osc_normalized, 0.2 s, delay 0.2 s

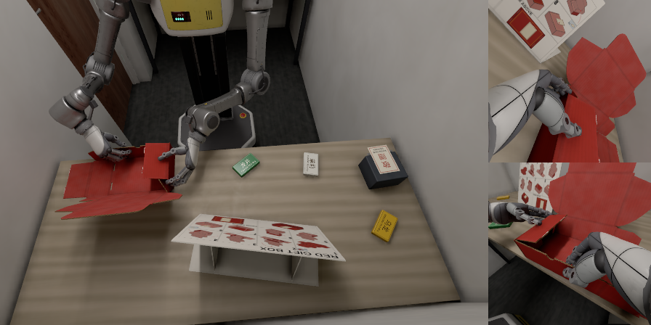R 525 -304 62, -20 53 -82, 97 22 -9, 0, tips 18 46 132, 22 60 134, 5 59 134, -11 57 130. L 640 -140 92, 25 -94 -24, -89 -32 32, 79, tips 11 -7 135, 25 -100 136, 6 -106 135, -11 -106 132. Base. Camera 1085 110 899, -48 4 -88, 9 100 -1

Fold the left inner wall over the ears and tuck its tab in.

[-0.001, 0.000, 0.000, 0.000, 0.000, 0.000, 1.00, 0.000, 0.000, 0.000, 0.000, 0.000, 0.000, 0.000, 0.000, 0.000, 0.000, 0.000, 0.000, 0.011, 0.062, -0.016, 0.017, 0.110, 0.332, -0.15, 0.007, 0.010, -0.001, -0.004, -0.002, -0.002, -0.001, 0.009, 0.001, 0.000, 0.011, 0.001, 0.000, 0.000, 0.000]
